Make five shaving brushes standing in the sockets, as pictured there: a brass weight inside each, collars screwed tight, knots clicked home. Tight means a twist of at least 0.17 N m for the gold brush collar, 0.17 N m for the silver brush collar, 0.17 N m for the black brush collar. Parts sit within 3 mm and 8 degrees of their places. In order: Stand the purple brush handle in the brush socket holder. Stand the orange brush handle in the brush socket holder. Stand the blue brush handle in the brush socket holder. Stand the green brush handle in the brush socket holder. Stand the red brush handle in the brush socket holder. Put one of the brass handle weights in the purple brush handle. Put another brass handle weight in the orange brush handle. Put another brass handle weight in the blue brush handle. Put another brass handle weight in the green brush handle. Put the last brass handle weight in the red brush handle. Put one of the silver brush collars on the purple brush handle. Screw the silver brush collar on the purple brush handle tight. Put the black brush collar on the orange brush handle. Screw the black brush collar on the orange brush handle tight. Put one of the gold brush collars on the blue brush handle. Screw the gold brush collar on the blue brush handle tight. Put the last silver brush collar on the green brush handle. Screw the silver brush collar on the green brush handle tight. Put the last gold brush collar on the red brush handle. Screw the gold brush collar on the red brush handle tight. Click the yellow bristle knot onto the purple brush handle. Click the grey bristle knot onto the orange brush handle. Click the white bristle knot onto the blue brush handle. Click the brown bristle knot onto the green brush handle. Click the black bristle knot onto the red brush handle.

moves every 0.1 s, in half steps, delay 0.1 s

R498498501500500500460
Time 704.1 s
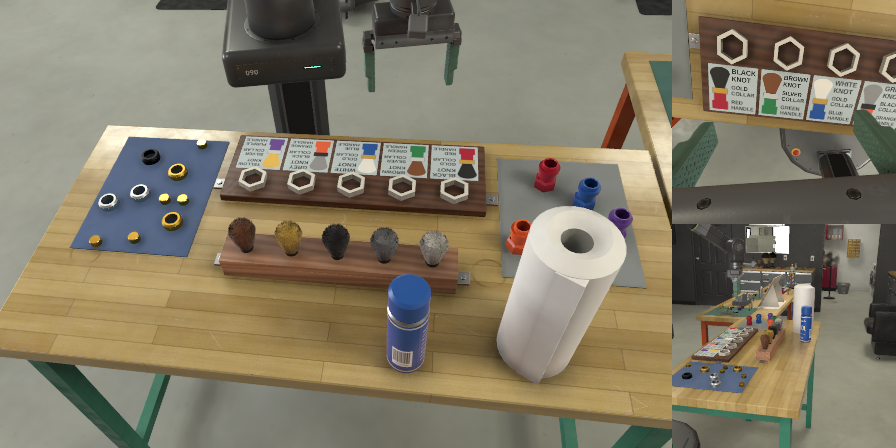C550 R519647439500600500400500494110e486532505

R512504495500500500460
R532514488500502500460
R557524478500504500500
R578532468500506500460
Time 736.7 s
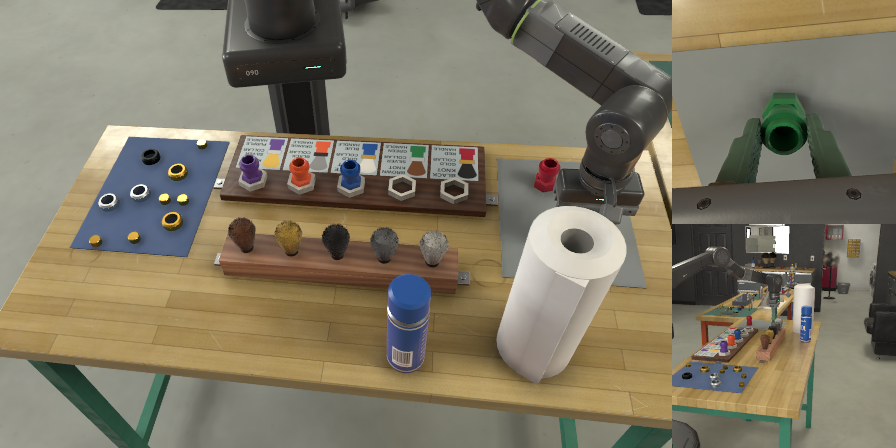C550 R584694396500600500401500514035e534601467

R490478506500502500500
R479458512500504500500
R455456525500510500500
R432470537500514500500
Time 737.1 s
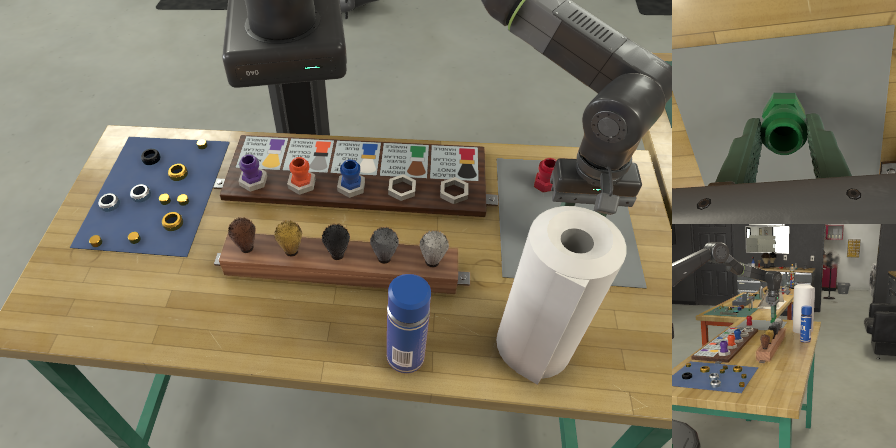C550 R581688398500600499401500517035e532595468

R414482547500514500500
R406488550501516502500
R403492553501516502500
R403494553500516500500
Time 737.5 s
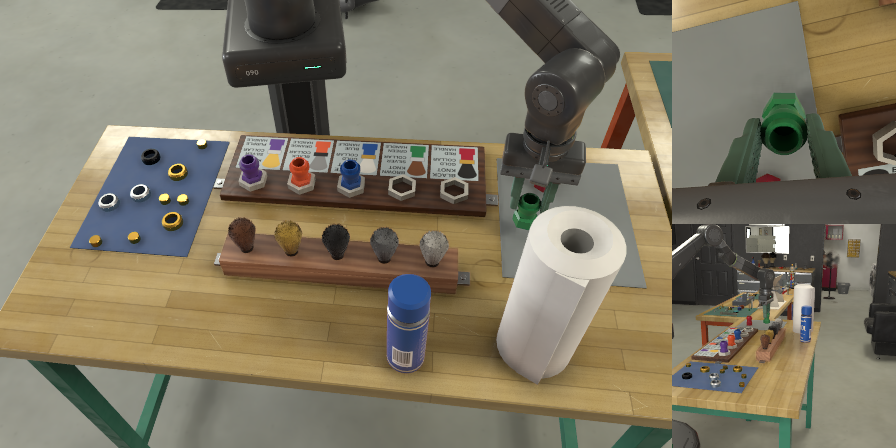C550 R562685407500600499404500528035e523575472

R403494553500518500500
R403494553501518502500
R403496553501516502500
R405498552500516500500
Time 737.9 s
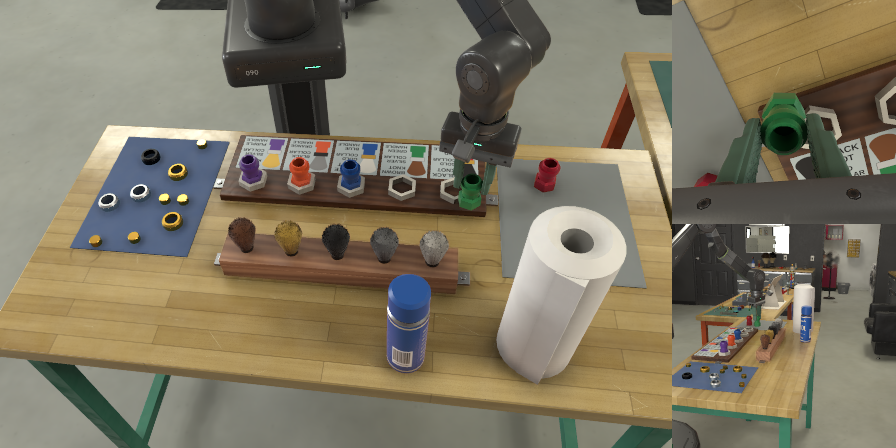C550 R541684419500600500409500541035e513561477

R405498552500516500500
R408498549501516502500
R429498539501512502500
R451498529500508500500
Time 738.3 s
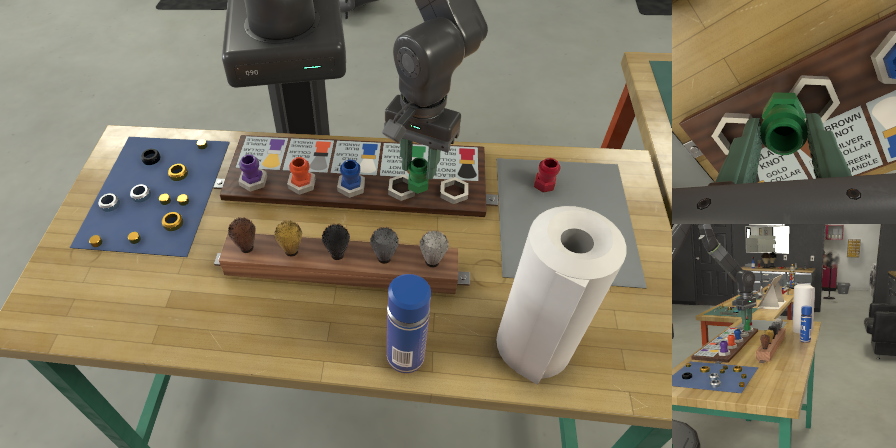C550 R520684430500600500414500552035e502550481

R475498516500504500500
hold
R498500501
hold
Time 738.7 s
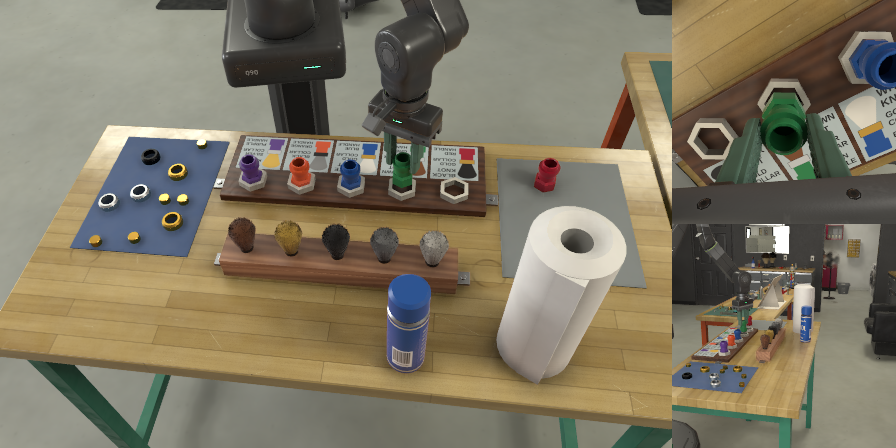C550 R516684432500600500415500553035e500549481

R498500501
R498508501
R498518501
R498518501
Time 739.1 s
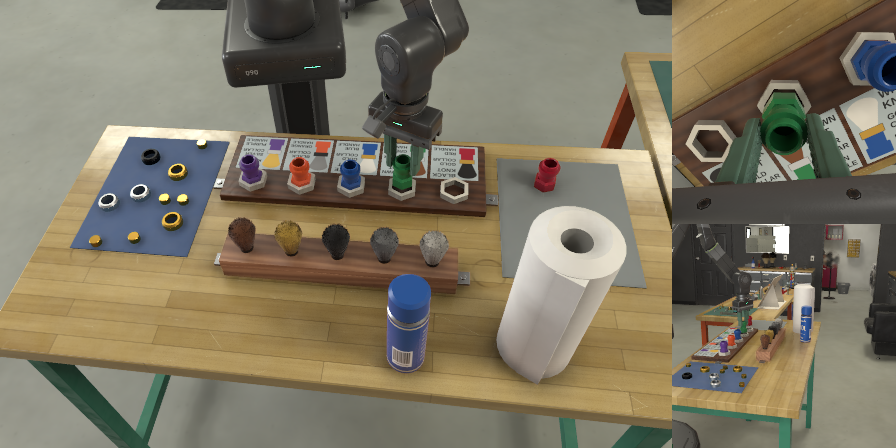C550 R516687432500600500415500553035e501550480

R498516501
R497514503
R498514501
R498508501
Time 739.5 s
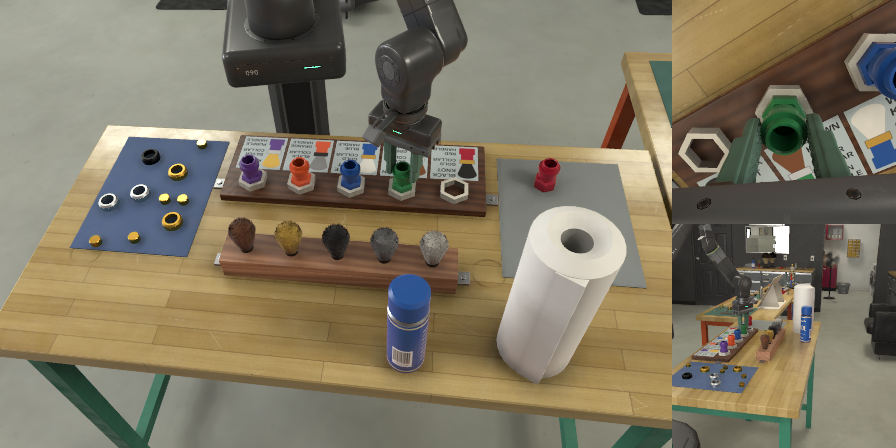C550 R516690432500600500415500553035e503552478

hold
hold
R498502501500500500516
hold
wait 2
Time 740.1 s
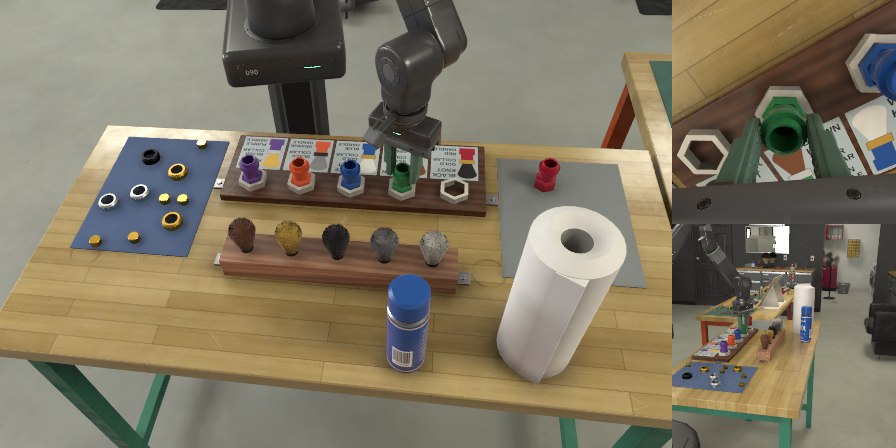C550 R516690432500600500415500553037e503552478

hold
hold
R498486501
R500466503
R510452502499498498500
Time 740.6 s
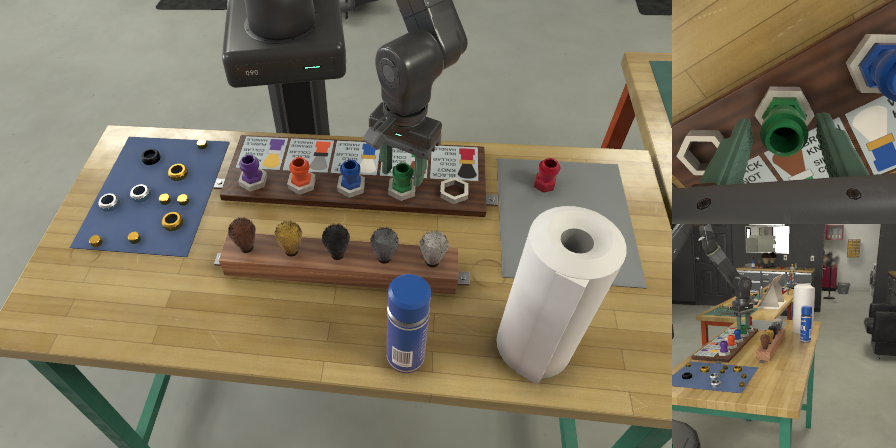C550 R516689432500600500415500553051e502551480

R524448503500494500500
R549460503500488500500
R575482502500484500500
R592498503500482500500
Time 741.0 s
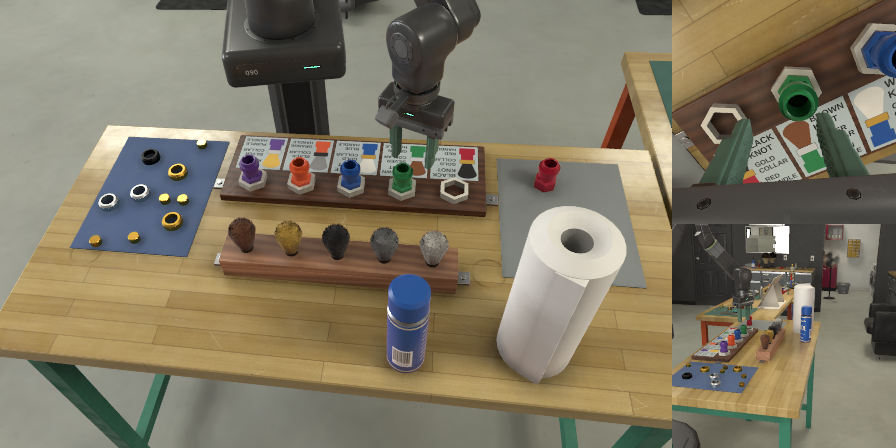C550 R525680432500600500412500548051e504548485

R598504504500482500500
R599506505500482500500
R600506504499482498500
R599504503500482497500
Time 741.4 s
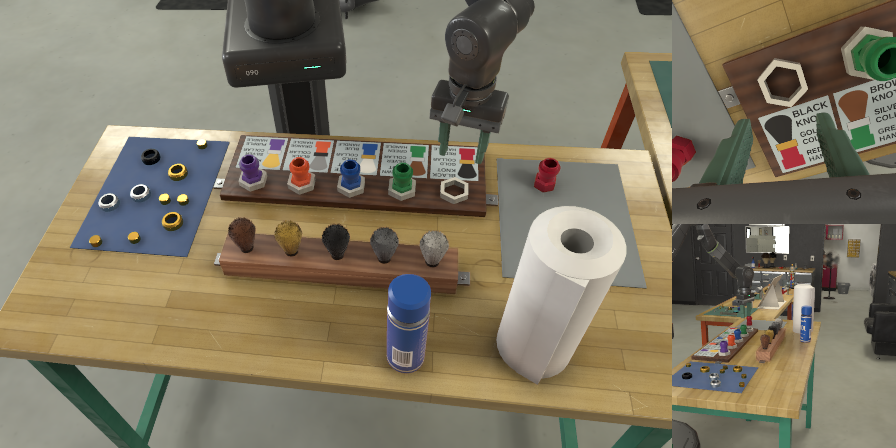C550 R547681433499600500406499535051e516555487

R598504504502482499500
R598506504500482500500
R598506504499482498500
R584502503499484498500
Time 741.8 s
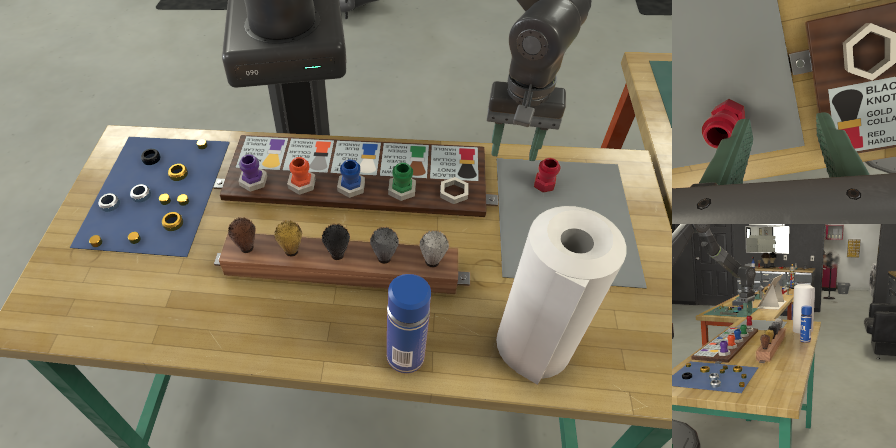C550 R569682433499600500402499522051e527564488

R561500504499488498500
R535500504
R513500502502498499500
hold
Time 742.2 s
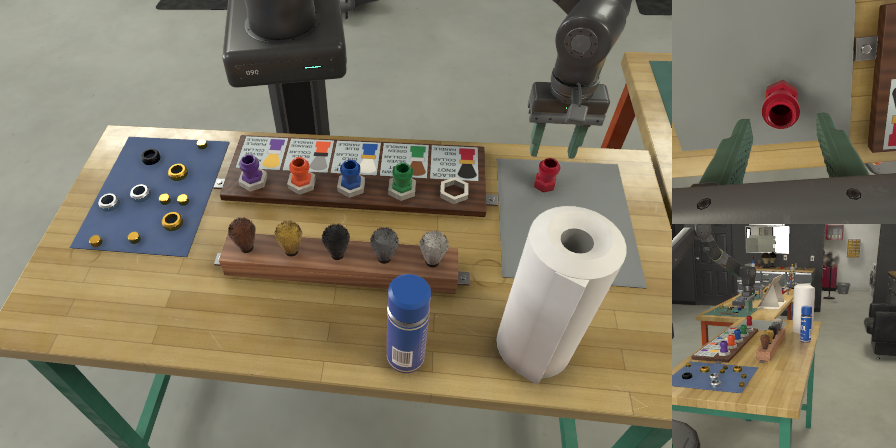C550 R581683434500600500401500514051e531568488

hold
hold
hold
R497524500
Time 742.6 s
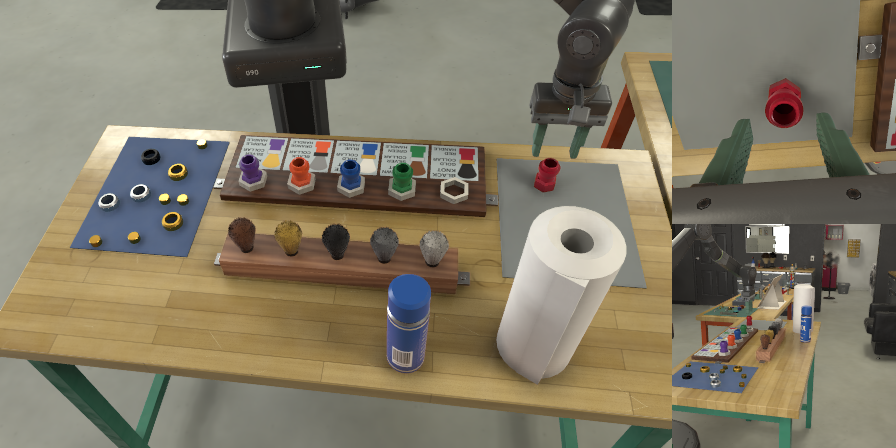C550 R581683434500600500401500514051e531568488

R497548500
R498548501
R498532501499500498478
R497516503
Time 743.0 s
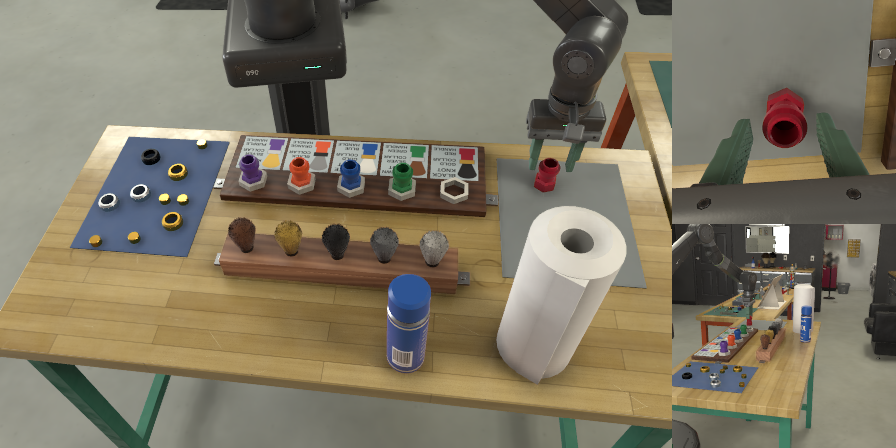C550 R581692434500600500401500514051e533573486

R497504503
R498500501
hold
hold
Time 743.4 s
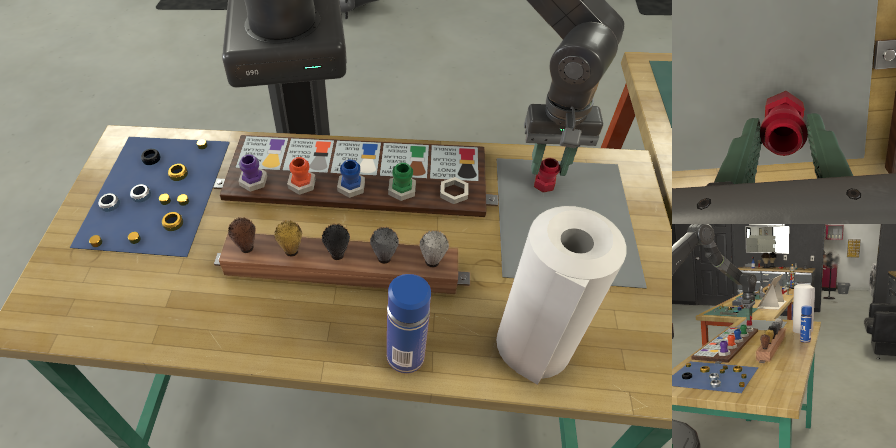C550 R581694434500600500401500514035e534574486

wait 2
R490476501500498500494
R476458499500496500500
R448456497500494500500
R420470492500490500500
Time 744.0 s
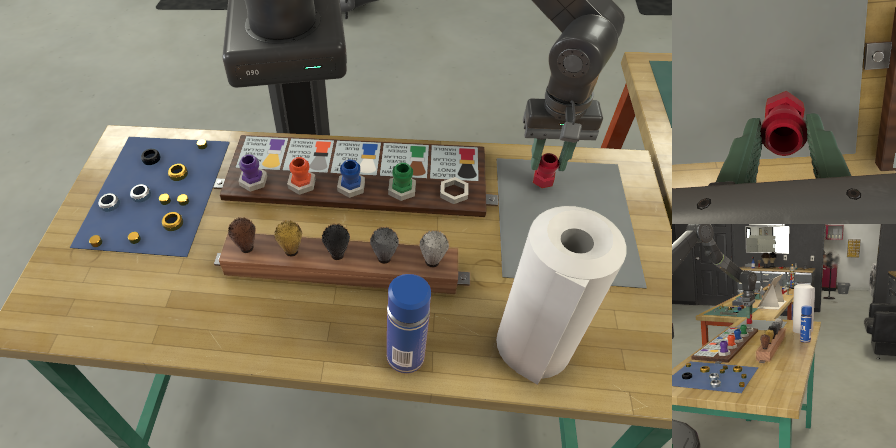C550 R578688433500600500401500512035e529568487

R402480489500488500500
R392488490498486501500
R389492489498486501500
R394496490501488502500
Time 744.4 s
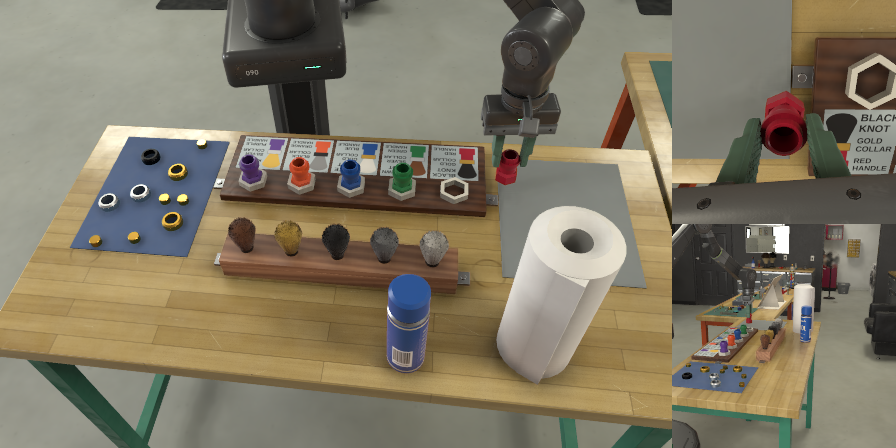C550 R559685431501600500400501504035e521560485

R417498492501490502500
R442498494500492500500
R470498499
R488498502
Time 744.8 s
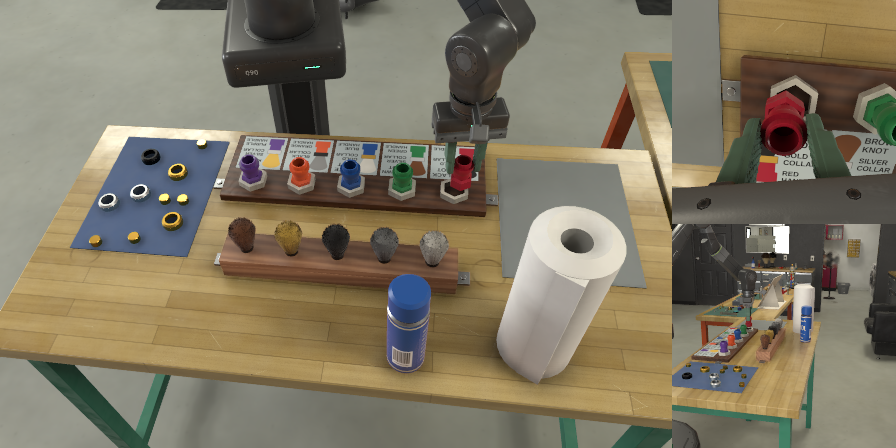C550 R540684428501600500400501495035e511555482

hold
hold
R500508500
R500516500
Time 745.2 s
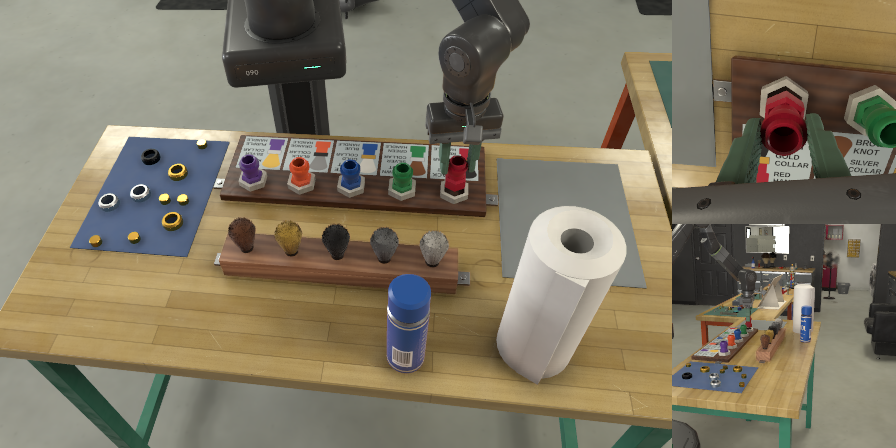C550 R539685429500600500400500495035e511555482

R498518501
R498516501
R498514501
R498512501
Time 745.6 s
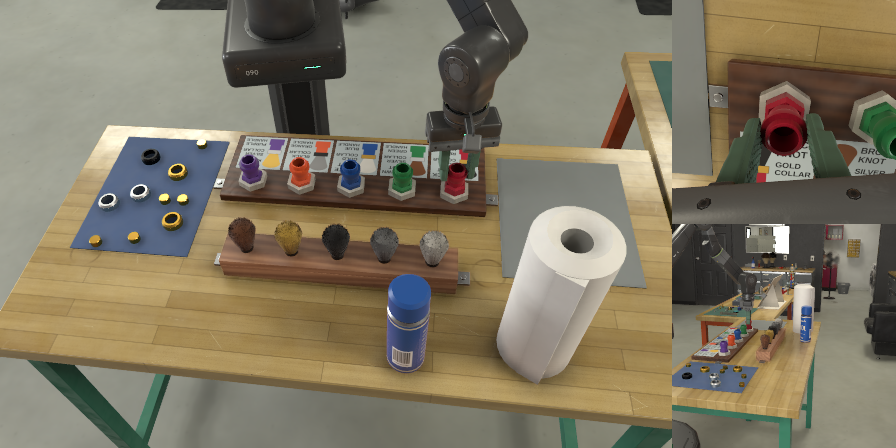C550 R539689428500600500400500495035e513557480

R498508501
hold
hold
R498500501500500500517
hold
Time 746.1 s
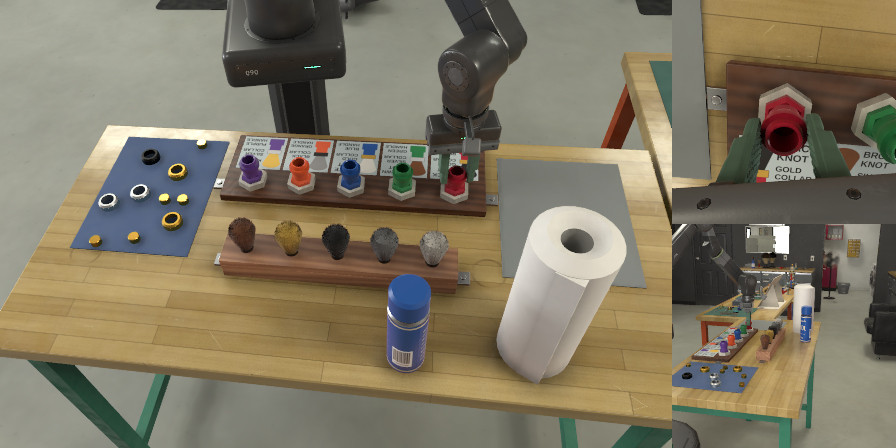C550 R539690428500600500400500495035e514559479

hold
hold
hold
R497498503
R497486503
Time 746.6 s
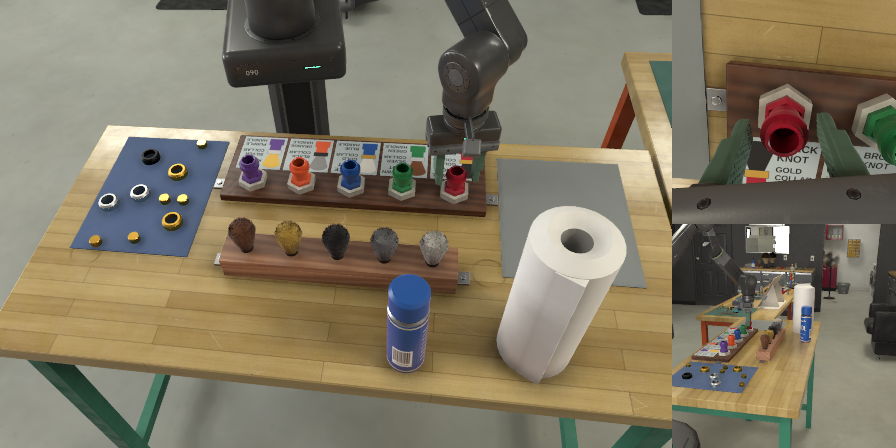C550 R539691428500600500400500495052e514559479

R496464501
R486450502500504500482
R469448503500510500500
R443462504500516500500
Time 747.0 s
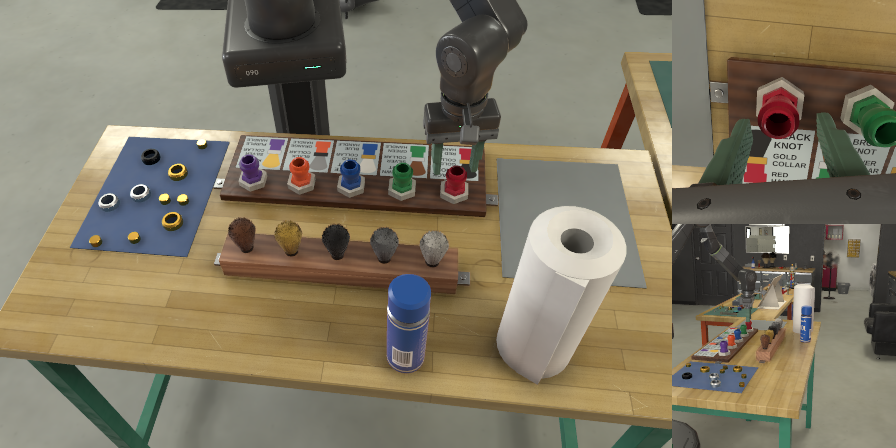C550 R536682429500600500400500499052e509553483

R416482506500522500500
R399494507500526500500
R393500507498528501500
R393502507498526501500
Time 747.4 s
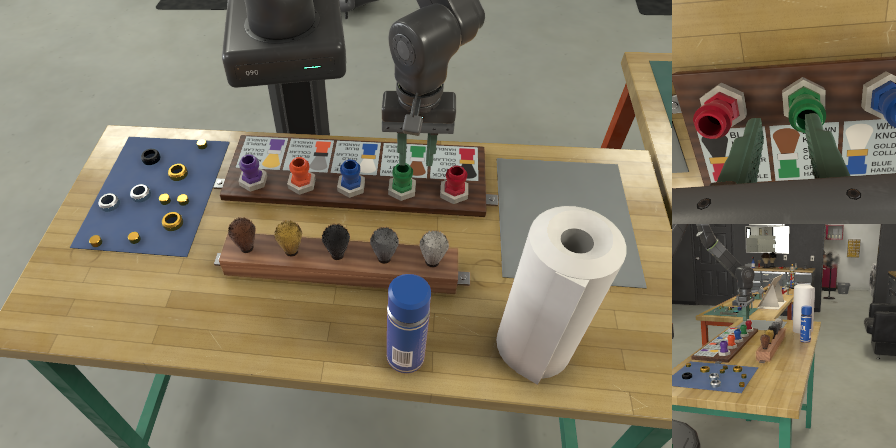C550 R519679429500600500401500515034e501548483

R395502505500526500500
R393502507500526500500
R394502508500526500500
R394502508500526500500
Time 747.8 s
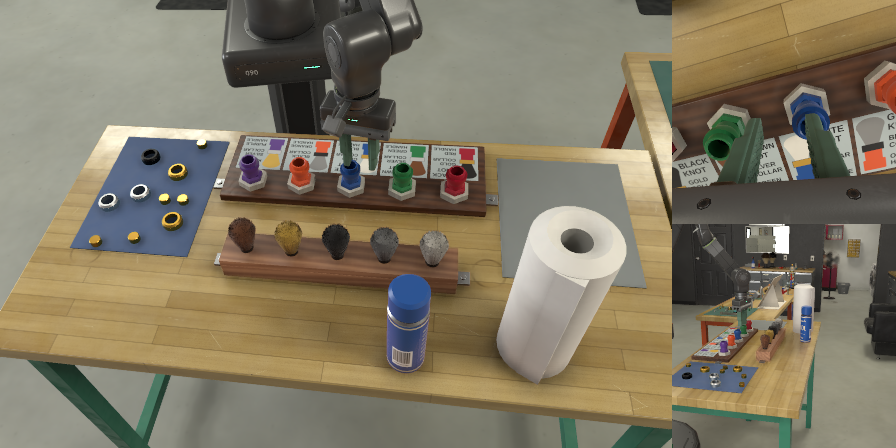C550 R495680430501600500406501534034e489544481

R393502507501528502500
R395502505500528503500
R395502505498526501500
R396502507500526500500
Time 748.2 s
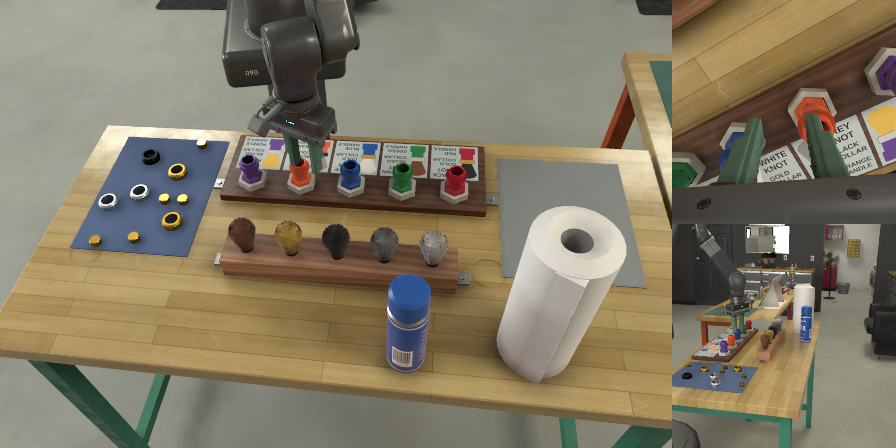C550 R472681431500600500415500553034e477543478

R394504508501526502500
R394506508500526503500
R396510507498526501500
R397518506500526500500
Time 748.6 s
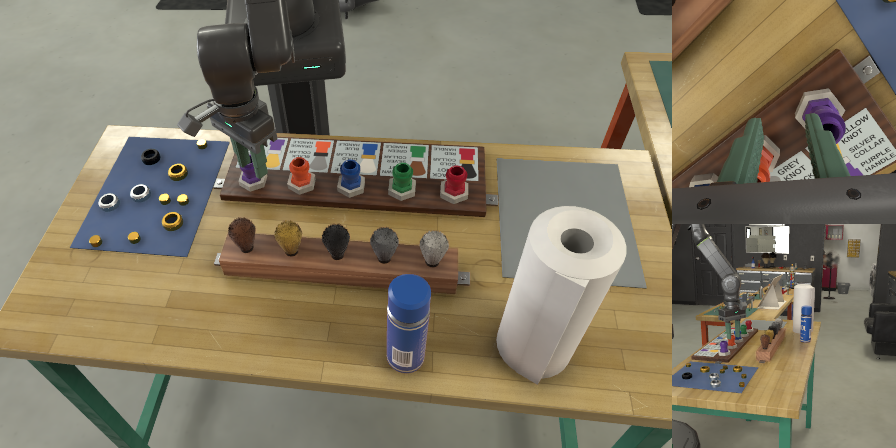C550 R446683432500600500430500571034e460543475

R400528506500526500500
R403536506500526503500
R406538506500526503500
R417532504498524501500
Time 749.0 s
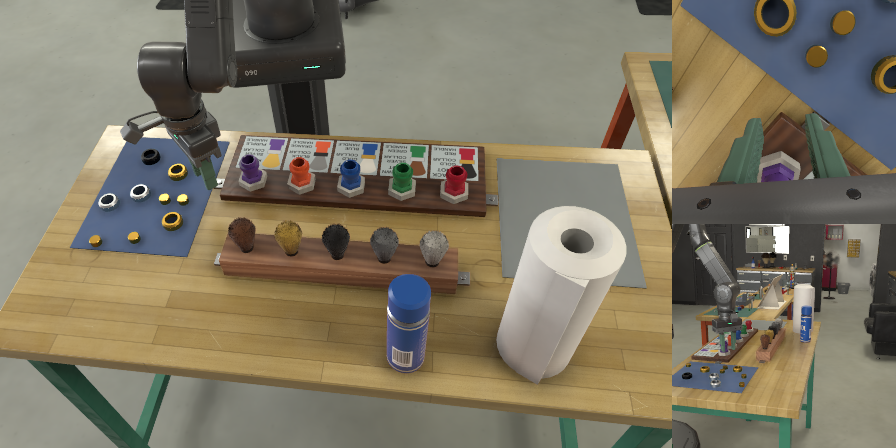C550 R426689433500600500443500582034e450547470

R439524505500518500500
R464514504501510502500
hold
R500498500498500501500
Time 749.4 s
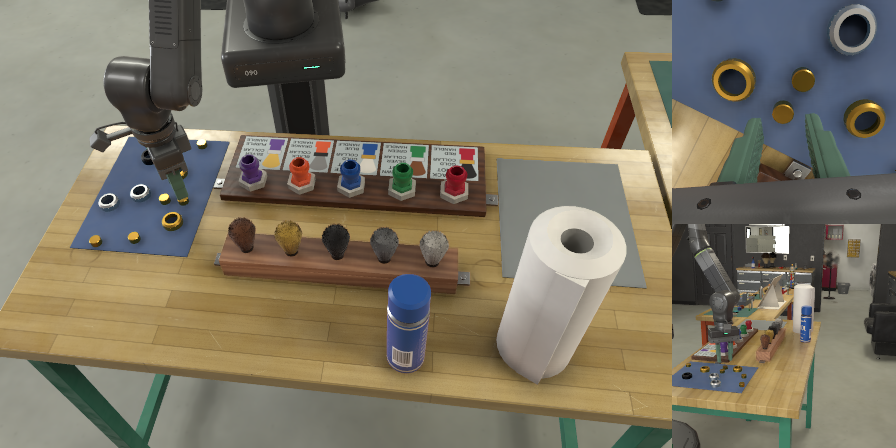C550 R414694433500600500453500588034e440552466

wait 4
R503500503
hold
R504498502
hold
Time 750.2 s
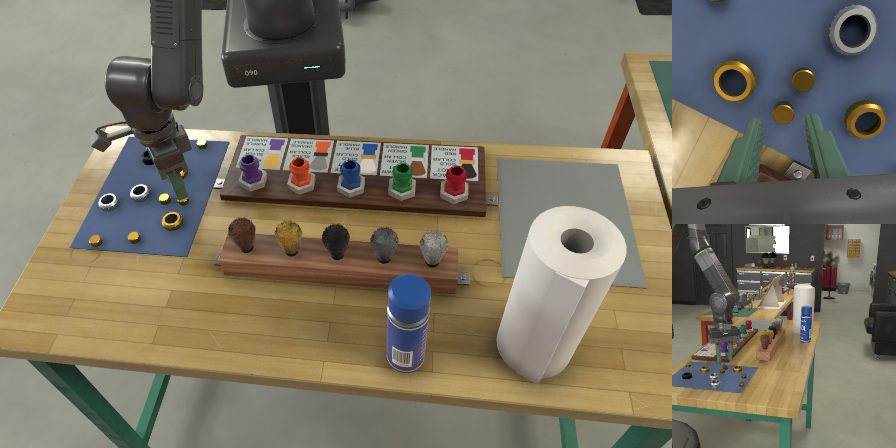C550 R415694433500600500453500588034e440552466

R501498502
R500502503
R500516503
R498530501
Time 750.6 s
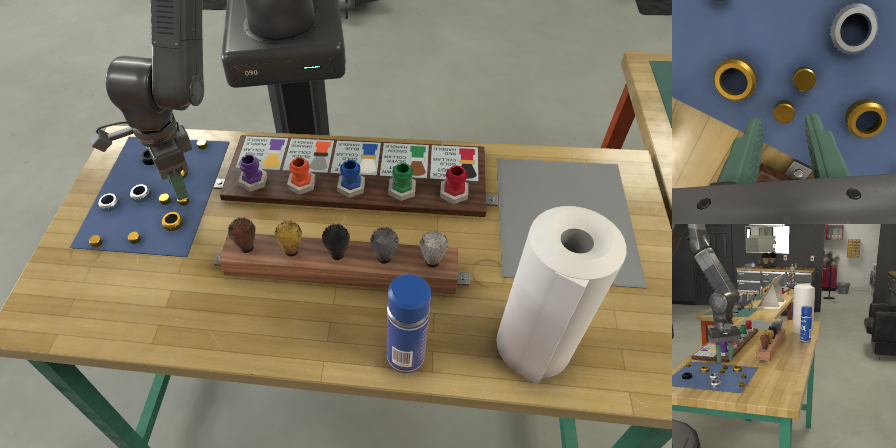C550 R415695433500600500453500588034e440553465

R500530500
R501522502500500500480
R501512502
R501504502
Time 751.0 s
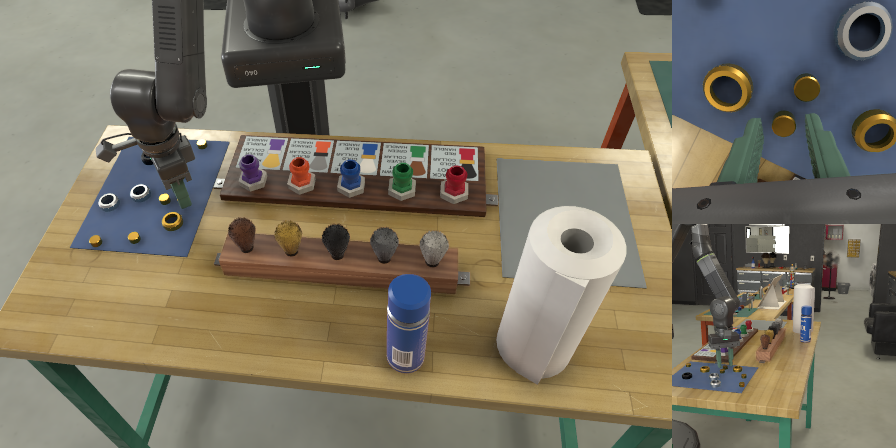C550 R415700433500600500453500588034e439557462

R501500502
hold
hold
hold
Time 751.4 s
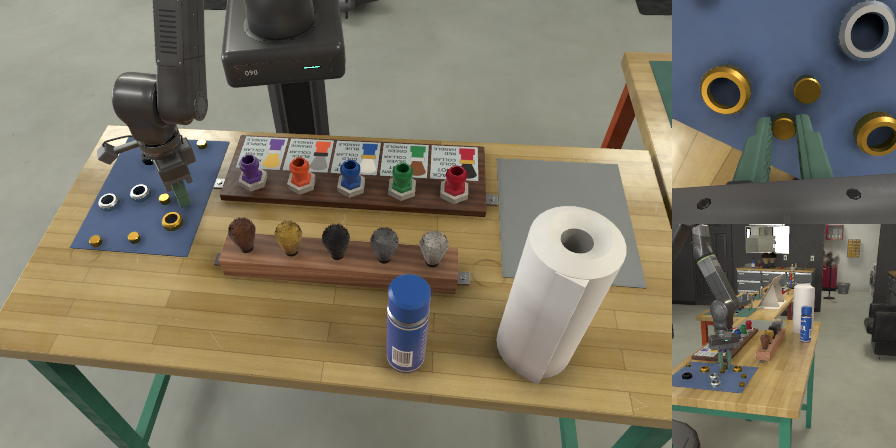C550 R415701433500600500453500588018e439557461

R501498502500500500495
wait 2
R505478503500496500500
R515458506500492500500
R537444510498484501500
R558442516500476500500
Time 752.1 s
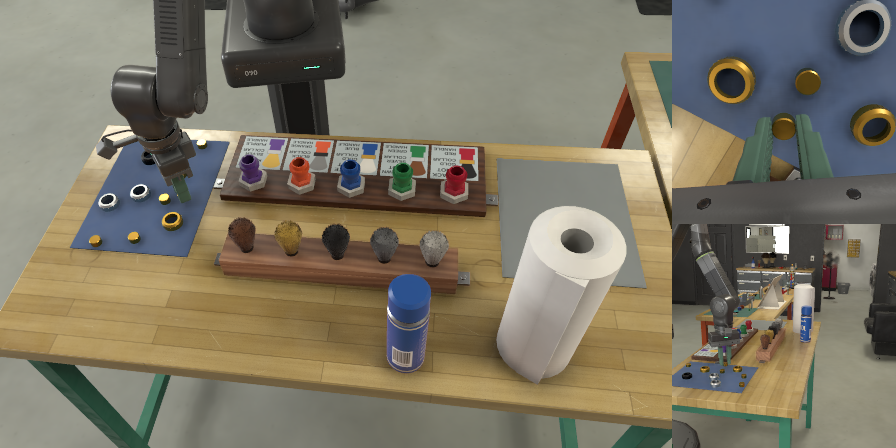C550 R416697434500600500450500587018e440554464

R575444520500472500500
R585452523500472500500
R588462523500472500500
R585470523502474499500
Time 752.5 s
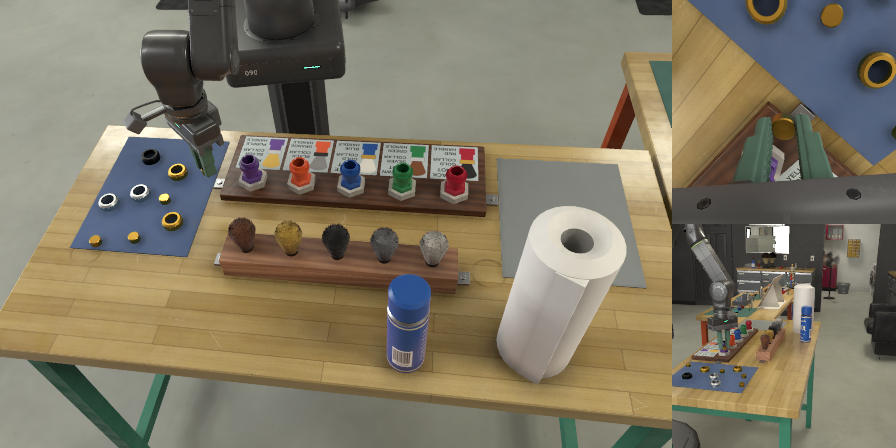C550 R434684438499600500432500574018e455542477

R568482518502478499500
R549492514499486498500
R524498506499494498500
hold
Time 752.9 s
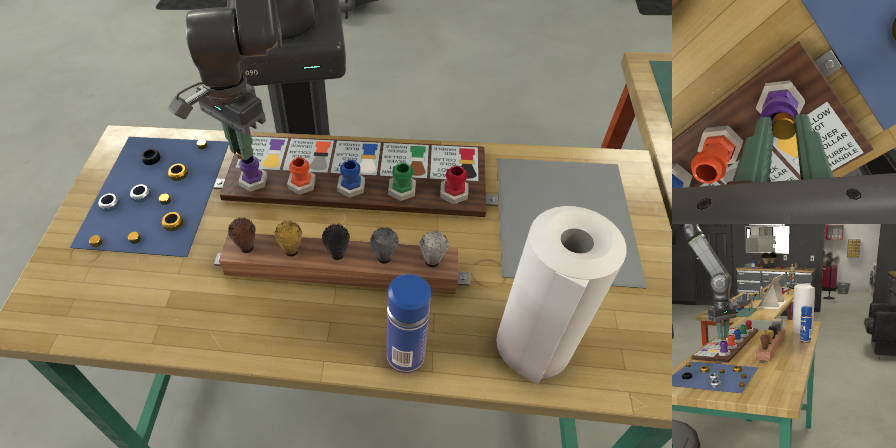C550 R447681442500600499423500563018e462539481

hold
R501498502
R501500502
R500508503
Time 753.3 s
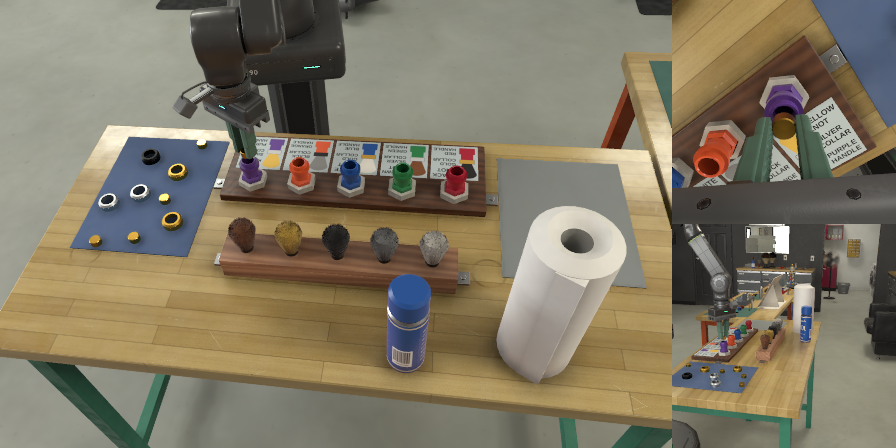C550 R448681442500600500423500563018e462539481

R500516503
R500516503
R500514500
hold
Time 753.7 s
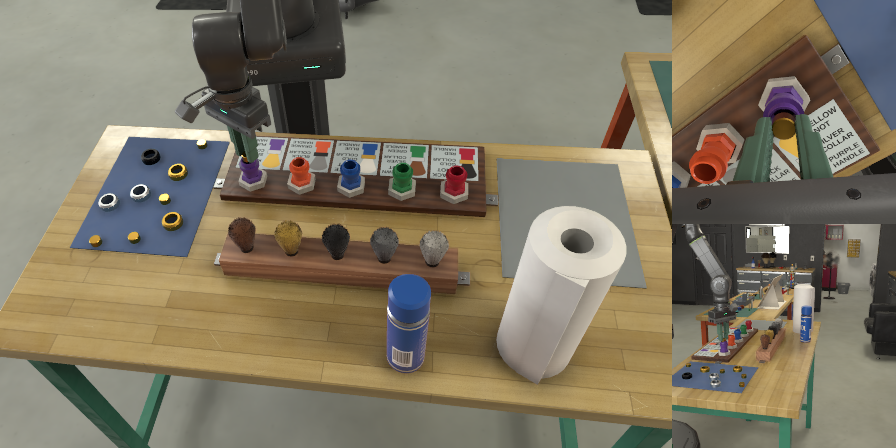C550 R448684442500600500423500563018e462541478

hold
R500498503
hold
hold
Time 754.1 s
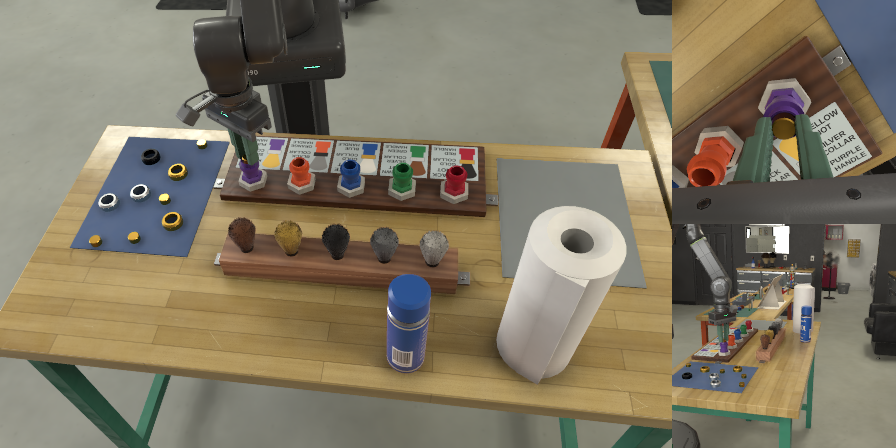C550 R448685442500600500423500563018e462542477

hold
hold
R498500501
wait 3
R501498502500498500515
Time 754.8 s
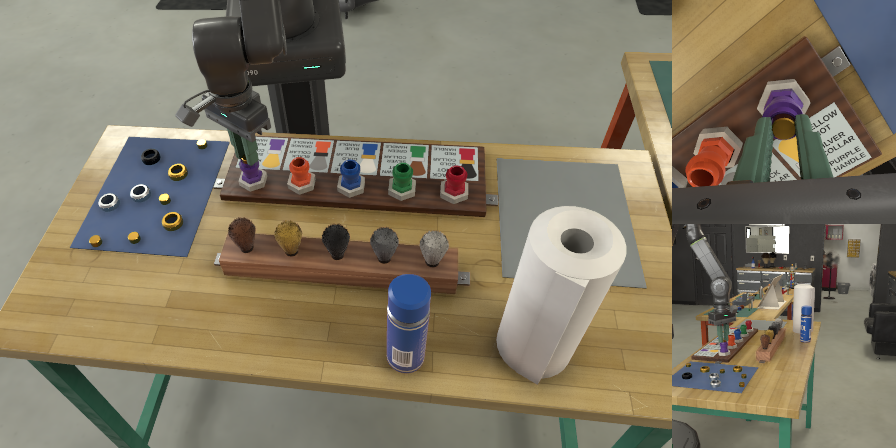C550 R447685442500600500423500563018e462542477

hold
R500498503500500500500
hold
R497490505500498500500
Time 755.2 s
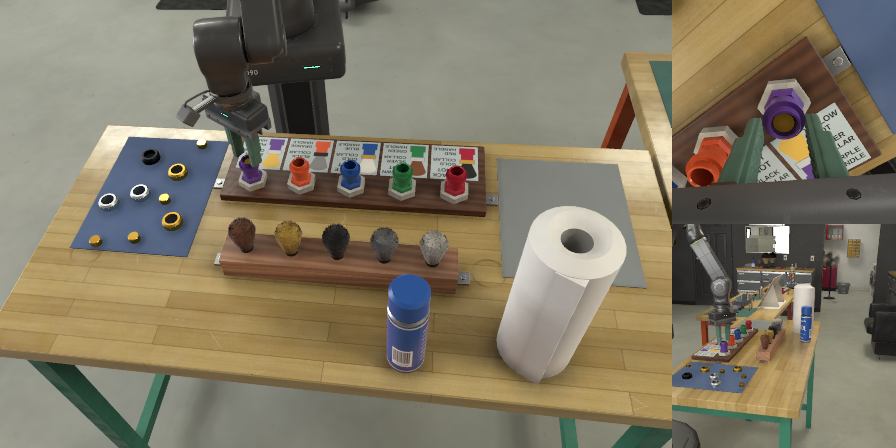C550 R447685442500600500422500563033e462542477

R494474508500496500500
R483472520500490500500
R467484536500482500500
R454504547500476500500
